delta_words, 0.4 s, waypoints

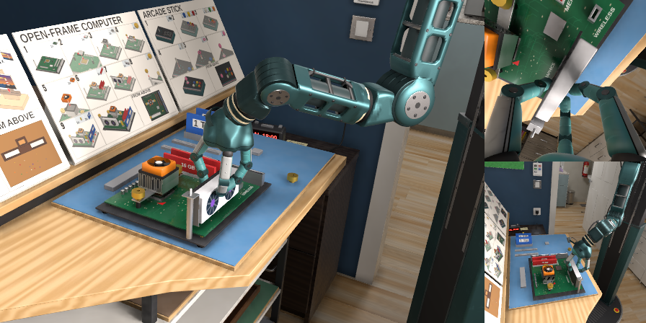R -6 468 908, -7 100 5, 89 8 -45, 25, tips 0 -33 153, 13 7 148, -13 7 148. Base. Camera 563, 3 41 91, 100 -7 0

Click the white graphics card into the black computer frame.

R up 2 tipaway 0 open 5t500497500i502501500m498501500 B500500500
